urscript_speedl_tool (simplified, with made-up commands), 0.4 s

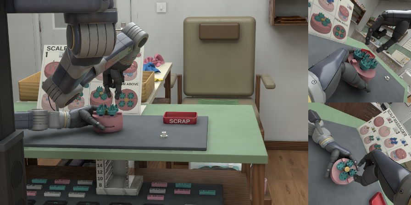R -145 350 1720, 0 100 0, -62 0 79, 17, tips 15 24 124, 15 69 125, 6 44 74, -10 40 66, -21 39 60. L -162 435 1702, 94 26 -23, -28 18 -94, 96, tips 15 16 122, 21 -114 120, 4 -105 126, -12 -104 122, -28 -100 104. Base. Camera 485, 0 22 98, 100 1 0

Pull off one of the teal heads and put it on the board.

right: speedl(in_tool([0.000, 0.000, 0.000, 0.00, 0.00, 0.00]), a=5)
right: rq_move(209)
right: set_thumb([0.000, 0.000, 0.000])
right: set_index([0.000, 0.000, 0.000])
right: set_middle([0.000, 0.000, 0.000])
right: set_ring([0.000, 0.000, 0.000])
right: set_little([0.000, 0.000, 0.000])
left: speedl(in_tool([0.000, 0.000, 0.000, 0.00, 0.00, 0.00]), a=5)
left: rq_move(31)
left: set_thumb([0.002, -0.048, 0.010])
left: set_index([-0.001, 0.030, 0.011])
left: set_middle([0.000, 0.006, 0.002])
left: set_ring([0.000, -0.003, 0.001])
left: set_little([0.001, -0.007, -0.003])
set_base([0.000, 0.000, 0.000])
